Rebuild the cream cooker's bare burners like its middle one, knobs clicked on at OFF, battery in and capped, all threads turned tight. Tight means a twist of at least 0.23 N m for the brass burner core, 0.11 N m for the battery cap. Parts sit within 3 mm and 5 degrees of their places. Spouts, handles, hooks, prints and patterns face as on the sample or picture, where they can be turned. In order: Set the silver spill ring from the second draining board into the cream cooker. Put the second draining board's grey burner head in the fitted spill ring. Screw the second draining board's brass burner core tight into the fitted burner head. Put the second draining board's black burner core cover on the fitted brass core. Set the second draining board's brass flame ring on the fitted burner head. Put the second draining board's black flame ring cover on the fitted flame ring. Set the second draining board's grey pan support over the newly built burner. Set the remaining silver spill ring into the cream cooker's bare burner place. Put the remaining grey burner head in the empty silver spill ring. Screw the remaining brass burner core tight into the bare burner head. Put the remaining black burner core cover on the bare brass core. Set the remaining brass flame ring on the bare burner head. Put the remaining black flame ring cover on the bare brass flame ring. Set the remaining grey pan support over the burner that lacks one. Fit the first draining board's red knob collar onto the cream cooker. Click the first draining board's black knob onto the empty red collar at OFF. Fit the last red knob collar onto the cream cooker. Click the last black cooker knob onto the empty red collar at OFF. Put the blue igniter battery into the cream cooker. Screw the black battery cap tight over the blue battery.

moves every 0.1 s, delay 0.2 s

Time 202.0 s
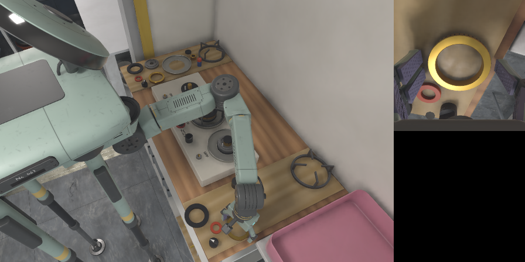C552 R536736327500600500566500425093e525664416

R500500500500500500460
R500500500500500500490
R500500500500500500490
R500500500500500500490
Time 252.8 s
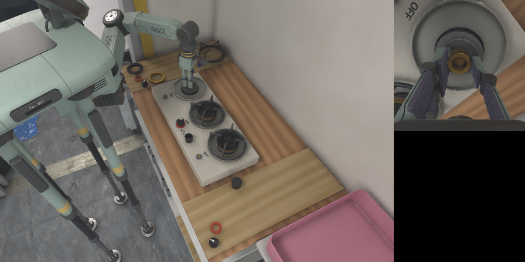C552 R492713486500600500544500590031e413667526

R500498501500533500500e498490498
R500498501500546500500e499498500
R500498501500553500500e500497499
R500498501500556500500e500500500
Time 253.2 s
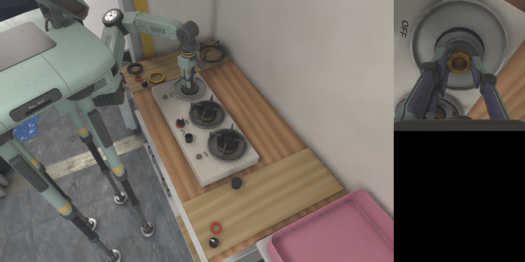C552 R492713485500600500576500565031e412666526

R500498501500556500500e498495499
R500498501500555500500e499498500
R500498501500555500500e501503501
R500498501500555500500e500498500
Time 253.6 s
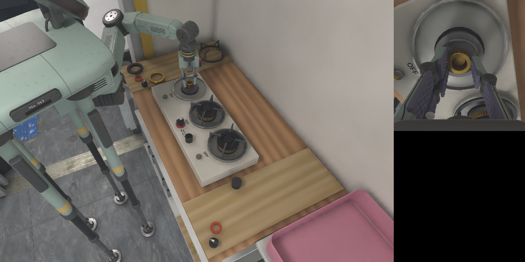C552 R492713485500600500598500478031e412666526

R500498501500555500500
R500498501500552500500e499494499
R500498501500540500500e498490498
R500498501501526500500
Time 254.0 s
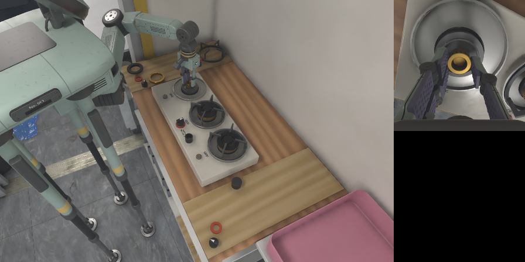C552 R492713485500600500552500415031e412666526

R500498501500519500500
R500498501500518500500
R500498501501519500500
R500498501500521500500
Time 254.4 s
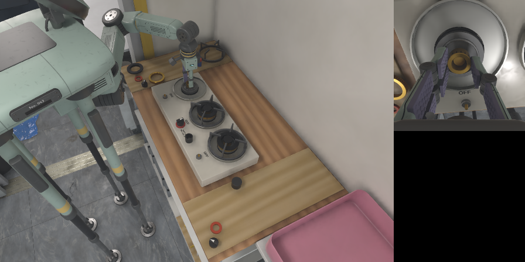C552 R492713485500600500524500403031e412667526

R500498501500533500500
R500498501500543500500
R500498501500531500500
R500498501500512499500
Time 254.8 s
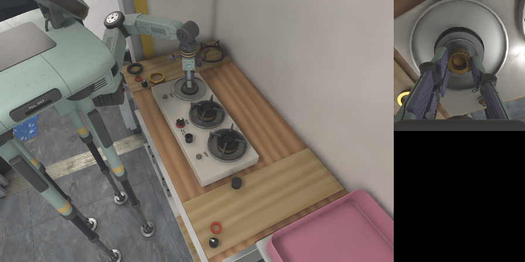C552 R492713486500600500475500403031e414671527

hold
R500498501500500500500
R500500500
hold
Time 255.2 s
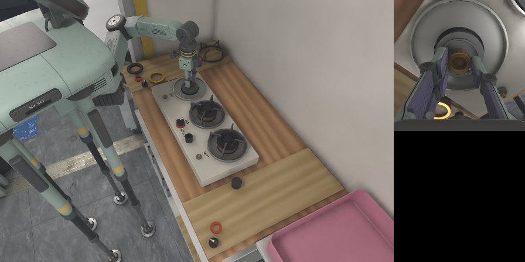C552 R492713486500600500464500407031e414673527

hold
hold
R500500500500500500510
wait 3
R500499500500498500500
